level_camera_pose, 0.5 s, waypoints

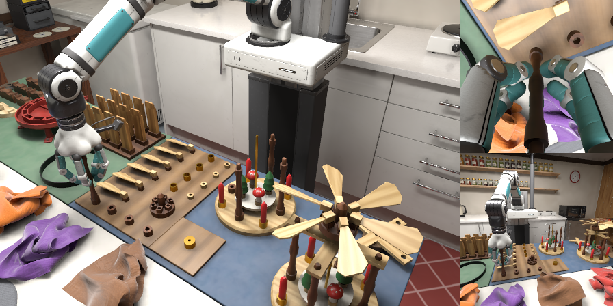R -365 572 733, 0 100 0, -40 0 -91, 25, tips 0 -20 147, 20 -6 147, 12 17 147, -12 17 147, -19 -6 146. Base. Camera 1509, -1 57 82, 100 2 0
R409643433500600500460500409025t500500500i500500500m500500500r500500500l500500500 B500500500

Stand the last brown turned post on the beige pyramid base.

R409643433500600500460500409000t500509500i492503500m494492500r504493499l508503500
